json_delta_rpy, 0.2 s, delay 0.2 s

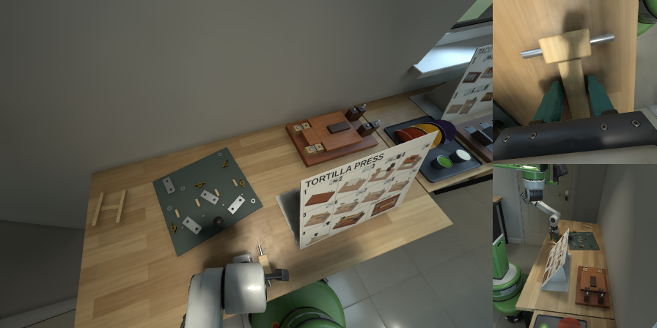R 442 196 19, 0 0 -100, -100 4 0, 42. Base. Head -17 63. Camera 502 177 618, 43 -13 -89, -29 -96 0

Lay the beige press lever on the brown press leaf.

{"arm": {"grip": 0.19}}
